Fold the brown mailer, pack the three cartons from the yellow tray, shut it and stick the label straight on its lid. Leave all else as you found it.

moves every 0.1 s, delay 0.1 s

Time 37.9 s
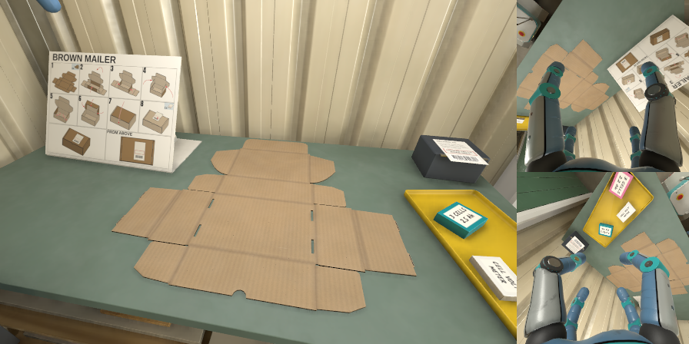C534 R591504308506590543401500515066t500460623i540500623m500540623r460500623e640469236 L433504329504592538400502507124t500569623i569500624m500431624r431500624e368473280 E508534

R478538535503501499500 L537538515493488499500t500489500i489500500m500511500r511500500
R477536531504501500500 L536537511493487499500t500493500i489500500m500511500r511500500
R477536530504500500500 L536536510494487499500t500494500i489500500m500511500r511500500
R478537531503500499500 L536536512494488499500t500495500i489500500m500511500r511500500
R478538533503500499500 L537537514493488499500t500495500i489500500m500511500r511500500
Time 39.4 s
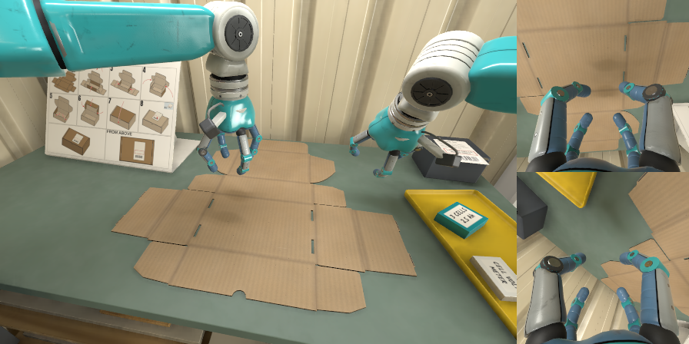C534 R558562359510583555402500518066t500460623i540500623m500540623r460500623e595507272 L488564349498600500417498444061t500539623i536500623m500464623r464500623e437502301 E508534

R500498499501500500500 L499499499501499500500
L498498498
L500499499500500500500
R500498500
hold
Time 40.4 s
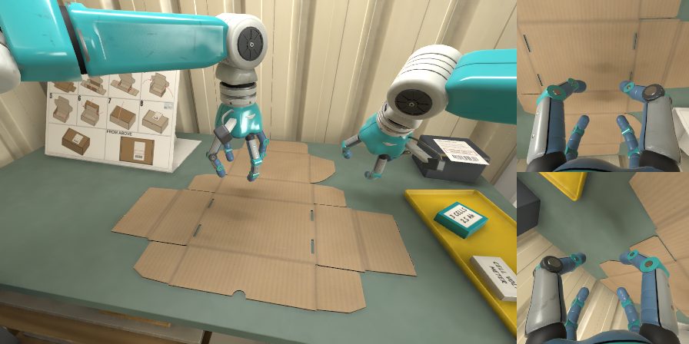C534 R558562360510582556402500518066t500460623i540500623m500540623r460500623e596507272 L488564349498600500418499443065t500539623i539500623m500461623r461500623e436503301 E508534

hold
R499508501 L496512499
R497518504 L492525499
R496523505 L489532499
R496521505 L491531500
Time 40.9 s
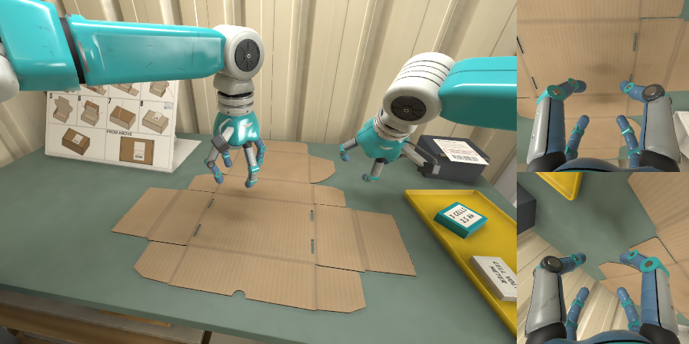C534 R557569361510582556402500518066t500460623i540500623m500540623r460500623e592509273 L486573349498600500418499443065t500539623i539500623m500461623r461500623e436506299 E508534

R496521504 L494528499
R496521504 L498525499
R495519503 L500520499
R495514501 L500515500
R497508499 L500511500
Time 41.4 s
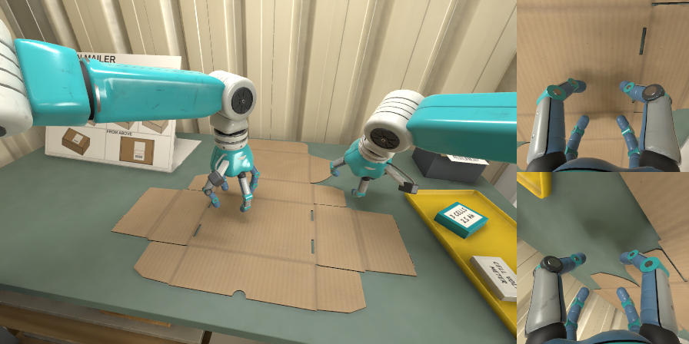C534 R555579364510582556402500518066t500460623i540500623m500540623r460500623e583513273 L484585349498600500418498443065t500539623i539500623m500461623r461500623e441511296 E508534

L500509499
hold
hold
hold
Lm500499500
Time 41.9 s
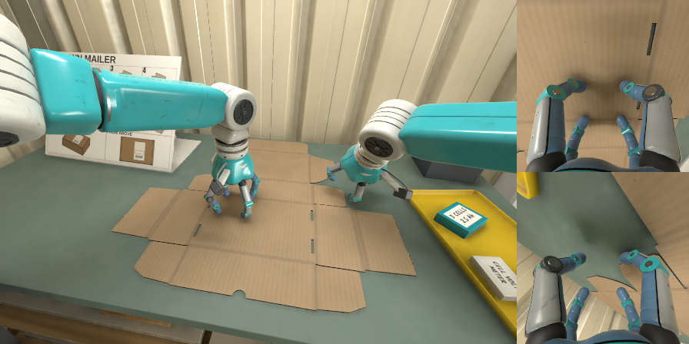C534 R554581364510582556402500518066t500460623i540500623m500540623r460500623e582514273 L484588349498600500418499443065t500539623i539500623m500461623r461500623e443511296 E508534

Li501500500
hold
R500499500
hold
R500499500
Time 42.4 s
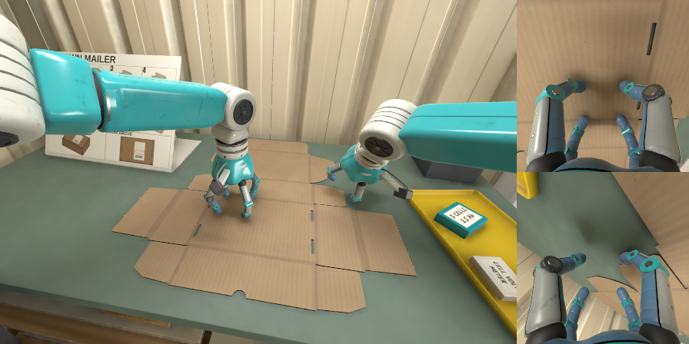C534 R554581364510582556402500518066t500460623i540500623m500540623r460500623e582514273 L484588349499600500418499443065t500539623i539500623m500461623r461500623e443511296 E508534

Lm500498500
hold
hold
R500501499
Li501500501
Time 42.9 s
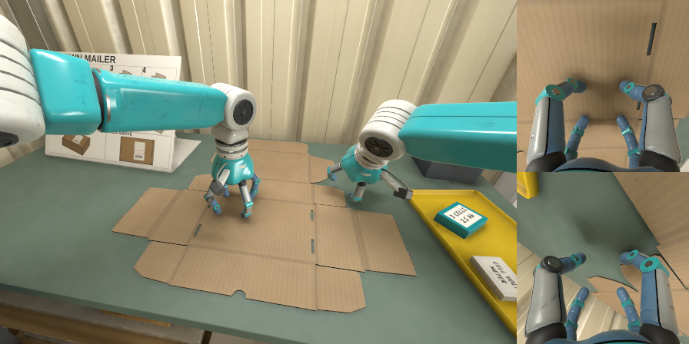C534 R554581364510582556402500518066t500460623i540500623m500540623r460500623e582514273 L484589349499600500418499443065t500539623i539500623m500461623r461500623e443511296 E508534

hold
Li502500501
hold
hold
R500500500
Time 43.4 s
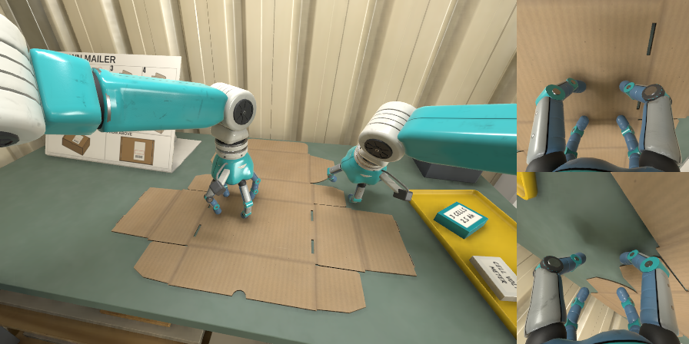C534 R554582364510582556402500518066t500460623i540500623m500540623r460500623e582514273 L484588349499600500418499443066t500539623i540500623m500460623r461500623e443511296 E508534

R500501500
R499501499 Li502500501
Ri501500500 Lm500500501
hold
Lm500501500
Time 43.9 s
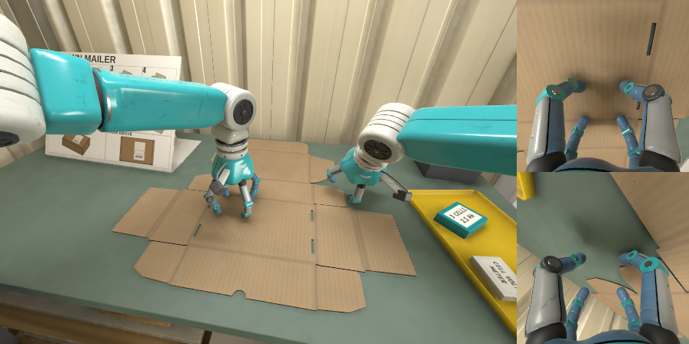C534 R554582364510582556402500518066t500460623i538500623m500540623r460500623e581514273 L484588349499600500418499443066t500539623i539500623m500460623r461500623e443511296 E508534

Ri503500500 L500502499i502500501
R496498500 L500503499
R492497500i504500501 L500505499
R492497500
R495499501i501500500 Lm500501500
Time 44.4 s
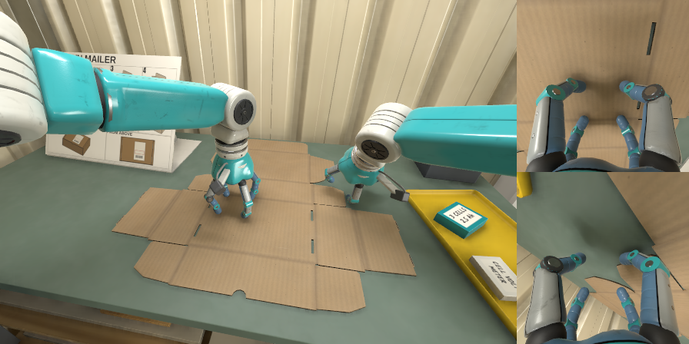C534 R552582364510582556402500518066t500460623i540500623m500540623r460500623e580514274 L484589349499600500417499444066t500539623i540500623m500460623r461500623e444511296 E508534

R497499501
Ri499500500
Ri500500501
Ri501500500
Ri501500500
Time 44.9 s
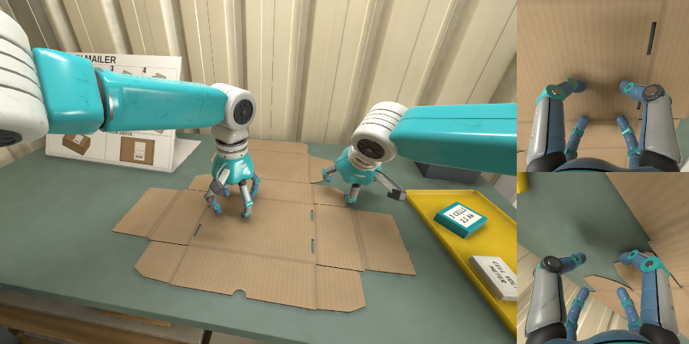C534 R552582364510582556402500518066t500460623i539500623m500540623r460500623e579514274 L484589350499600500417499444066t500539623i540500623m500460623r461500623e444511296 E508534

R497500501
R495499501
R495499501 Li503500502m500501501
hold
Ri502500501
